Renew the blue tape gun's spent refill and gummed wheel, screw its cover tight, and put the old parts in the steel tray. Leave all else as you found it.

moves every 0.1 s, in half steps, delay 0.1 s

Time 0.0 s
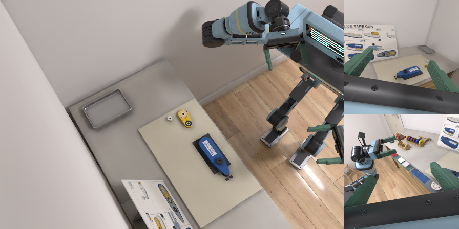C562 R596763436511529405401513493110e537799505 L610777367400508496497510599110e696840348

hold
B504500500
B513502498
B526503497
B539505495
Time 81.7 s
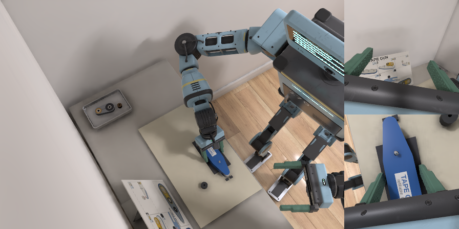C562 R537851387521591465415500448068e510790481 L564738321400508501502511599110e656799300

R500490500
R500474500
R499452494503492501500
R497436484505480502500
R490440469508462507500
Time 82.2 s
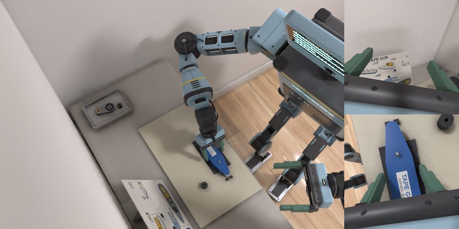C562 R537846386522592466416500446068e509788480 L564738321400508501502511599110e656799301

R484462455512444512500
R482482445514430516500
R483494442513426518500
R482498445511426519500e508478396
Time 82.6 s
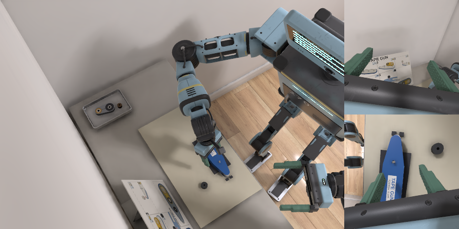C562 R534837378524595482442499418068e507784463 L564738321400508501502511599110e656799301

R482498445507426521500
R480500445504426523500
R480504445500426524500
R481510447496430521500
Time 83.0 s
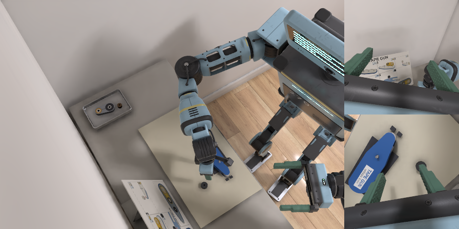C562 R530837366514599499494500400068e509780442 L564738321400508501502511599110e656799301

R483522453496438520500
R487534466498456514500
R493542485499478507500
R497534497
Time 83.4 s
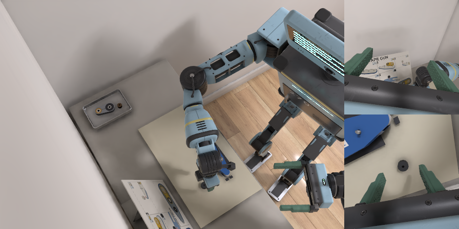C562 R526841356501600501537500407068e513779431 L564738321400508501502511599110e656799301

R498518501
R500502500
hold
hold
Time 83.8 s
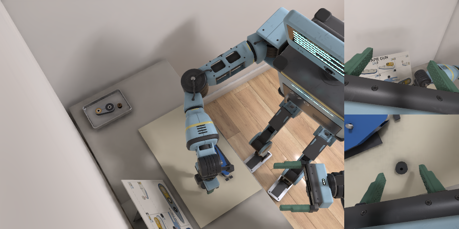C562 R526846355500600501540500408068e514781431 L564738321400508501502511599110e656799301

R498518501498502501474
R498536501
R498540501
R500530500
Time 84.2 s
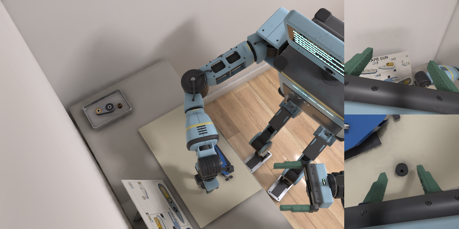C562 R526851356500600500539500408045e515784431 L564738321400508501502511599110e656799301

R500518500
hold
hold
R500500500
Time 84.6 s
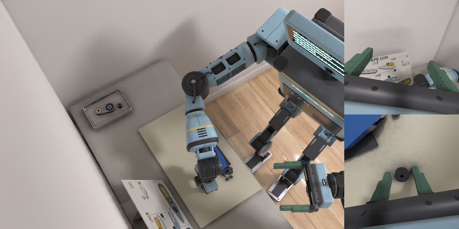C562 R526854356500600500539500408042e515785431 L564738321400508501502511599110e656799300

R500500500500500500460
R500500500500500500460
R500500500500500500460
hold
R500498500
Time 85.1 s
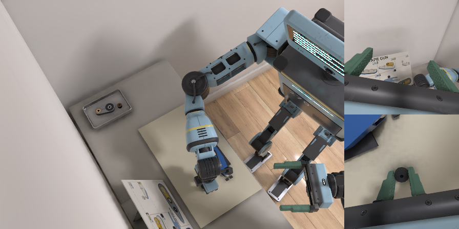C562 R526854356500600500539500408026e515785431 L564738321400508501502511599110e656799300

R500488500
R500472500
R500452500
R503436503499494498500
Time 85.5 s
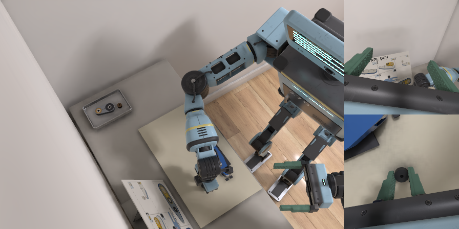C562 R526851356500600500539500408026e515784431 L564738321400508501502511599110e656799300

R515432519499472498500
R526442539500448500500
R534464551502430499500
R537484553502422499500
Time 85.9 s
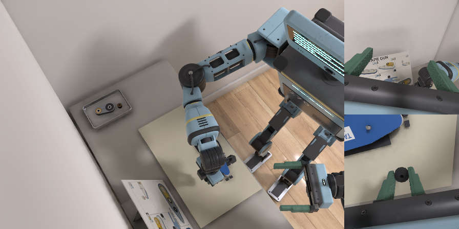C562 R529838360500600499557499418026e511778436 L564738321400507501502511599110e656799301

R541498556502420499500
R541502556500420500500
R537508553500424500500e489492534
R533516549500432500500
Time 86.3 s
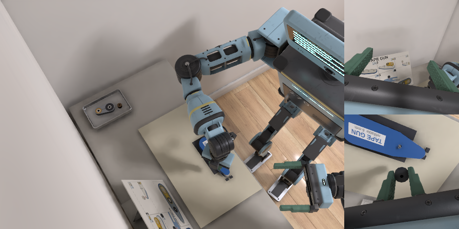C562 R537836372500600499593500463026e508776444 L564738321400507501502510599110e656799301

R521526532502454499500
R511534515502478499500
R503524503
hold
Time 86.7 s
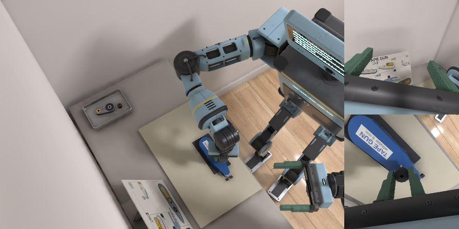C562 R542841379501600500600499498026e507777448 L564738321400508501502511599110e656799300

R500500500
hold
hold
R498504501
R498508501499500503500
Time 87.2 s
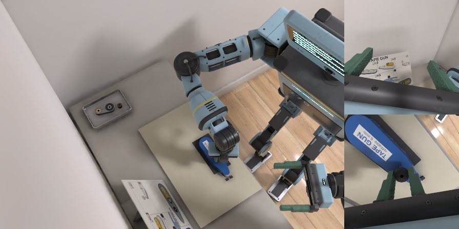C562 R542842379501600500600499498026e507778448 L564738321400508501502511599110e656799300

R498510501
R499510503
R498510501
R500510500
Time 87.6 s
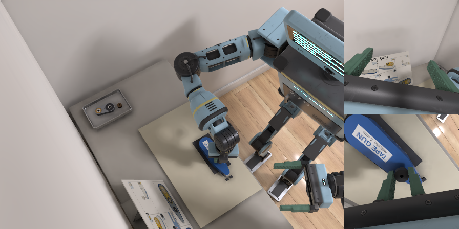C562 R542844379499600499600501498026e507778448 L564738321400508501502511599110e656799300

R500510500
R500510500
R500510500
R500500500
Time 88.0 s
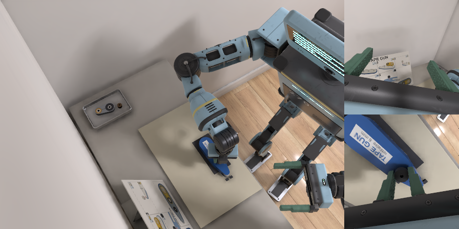C562 R542846379500600499600500498026e508779448 L564738321400508501502511599110e656799300

hold
hold
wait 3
R500500500500508500500
R500500500502548499500
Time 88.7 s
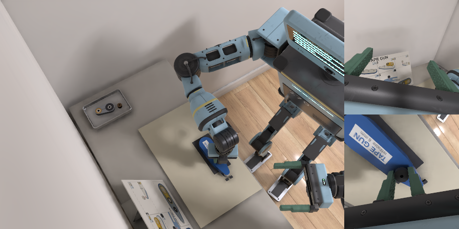C562 R542846379500600499600500498026e508780448 L564738321400508501502511599110e656799300

R500500500502590499500
R500500500503610501500
R500502500503614501500
R501502502502616499500
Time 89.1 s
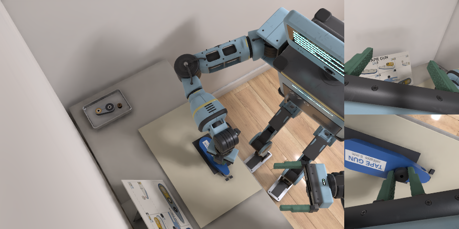C562 R542846379500600500578500438026e508783448 L564738321400508501502511599110e656799300

R501502502500616500500
R501502502501616502500
R501502502501616502500
R501502502503614501500e503514501
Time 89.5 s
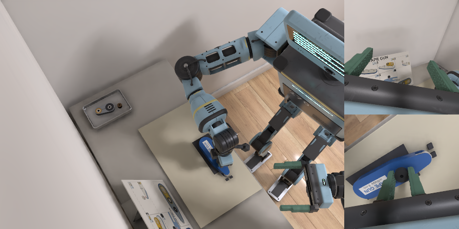C562 R542846379500600500514500401026e509786449 L564738321400508501502511599110e656799300

R499502503502614499500
R499502503500616500500
R499502503501616502500
R499504503503616501500
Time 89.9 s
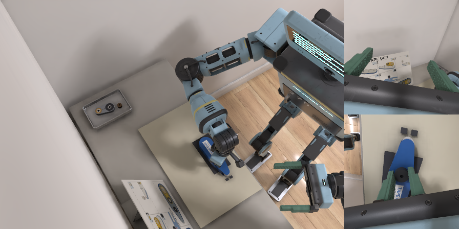C562 R542846379500600500435500424026e510790450 L564738320400508501502510599110e656799300

R499504503502616499500
R502504504501616502500
R502504504501616502500
R502504504502616499500
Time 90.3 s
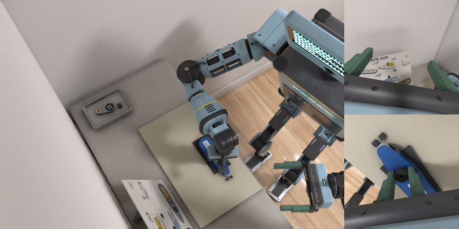C562 R542846379500600500400500500026e512795450 L564738321400508501502510599110e656799300

R502504504502614499500
R502504504503614501500
R502504504503616501500e512520501
R503506503503616501500
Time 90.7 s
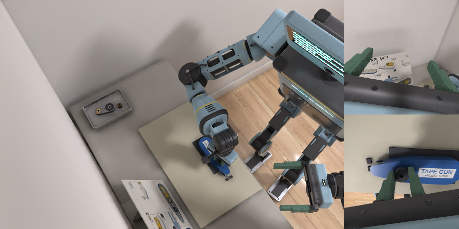C562 R541846379500600500434500575026e514800451 L564738321400508501502510599110e656799300

R503506503503616501500
R503506503503614501500
R503506503502614499500
R503506503502616499500
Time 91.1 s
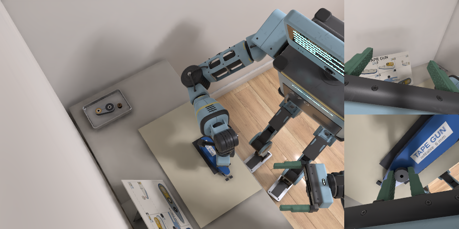C562 R541846379499600500524500597026e518807451 L564738321400508501502511599110e656799301

R505506502502608499500
R505506502502568499500
hold
hold
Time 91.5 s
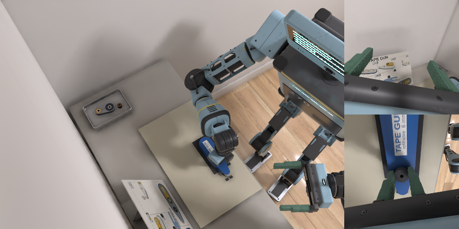C562 R541846379500600500576500565026e521811451 L564738321400508501502511599110e656799301

hold
R500500500500500500500
hold
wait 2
R500500500500500500515
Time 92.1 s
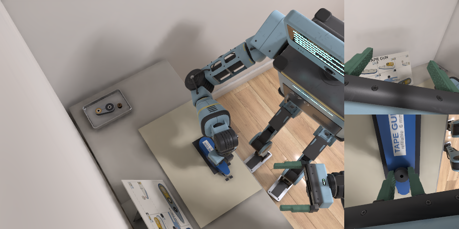C562 R541846379500600500577500564026e521811451 L564738321400508501502511599110e656799301

R500500500500500500512
hold
hold
R500500500500482500500
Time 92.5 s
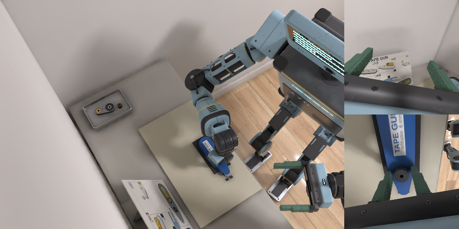C562 R541846379500600500577500564038e521811451 L564738321400508501502511599110e656799301

R503504501500440500500e482474499
R503504501500406500500e471456500
R500502500501392497500
R500500500501390497500
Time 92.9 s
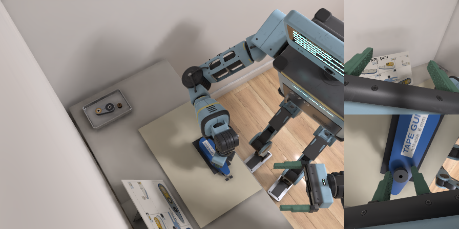C562 R542846379499600500538500593038e517806451 L564738321400508501502511599110e656799300

R500500500499390498500
R500498500499390498500
R500500500499390498500
R500500500499390498500e487470499
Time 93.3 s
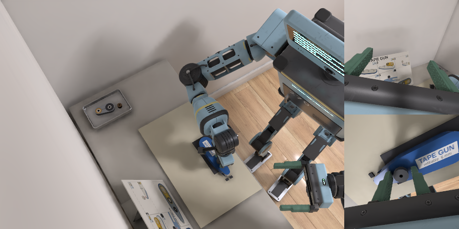C562 R542846379500600501458499591038e514800451 L564738321400507501502511599110e656799301

R498500501499390498500
R498498501499390498500
R500500500499390498500
R499498498499390498500
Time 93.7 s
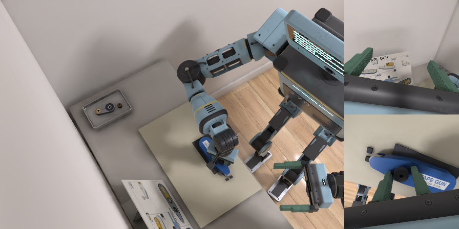C562 R542846379500600501405500532038e512794450 L564738321400508501502511599110e656799301

R499500498500390500500
R500500500500390500500
R500500500499390498500
R500498500499390498500
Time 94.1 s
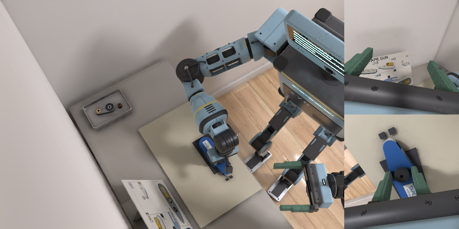C562 R542846379500600501412500452038e511791450 L564738321400508501502511599110e656799301

R500498500499390498500e492476497
R500500500499390498500
R499500498500390500500
R500500500500390500500
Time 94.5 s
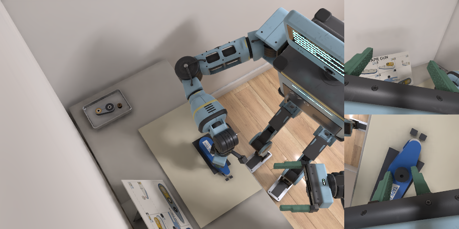C562 R542846379500600500475501403038e509786449 L564738321400508501502511599110e656799300

R500498500499390498500
R500500500499390498500
R498500501500390500500e496478495
R500500500500390500500
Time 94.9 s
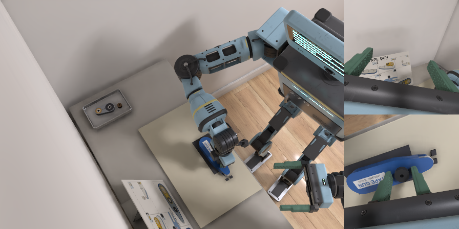C562 R542846379500600500553500415038e508783449 L564738321400508501502511599110e656799300

R500498500500390500500
R500500500500390500500
R499498498500390500500
R500500500502408499500
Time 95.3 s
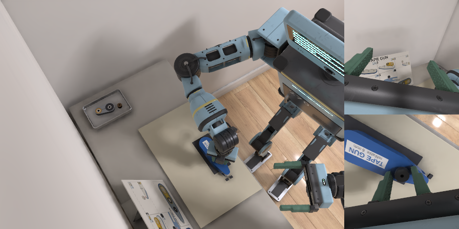C562 R542846379500600500598500481038e508779448 L564738321400508501502511599110e656799300

R500500500500448500500
hold
hold
R500500500500502500462
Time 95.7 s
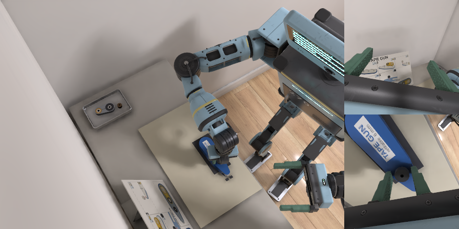C562 R542846379500600500599500514038e508778447 L564738321400508501502511599110e656799300

hold
hold
hold
R500500500500502500500
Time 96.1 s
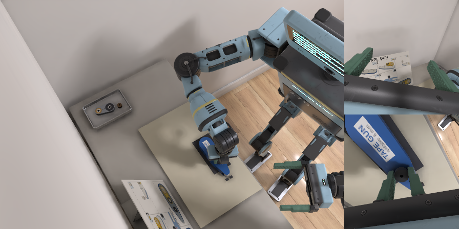C562 R542846379500600500599500513026e508778447 L564738321400508501502511599110e656799300

R500500500500536500500
R500500500500578500500
R500500500500602500500e503508501
R500502500500610500500
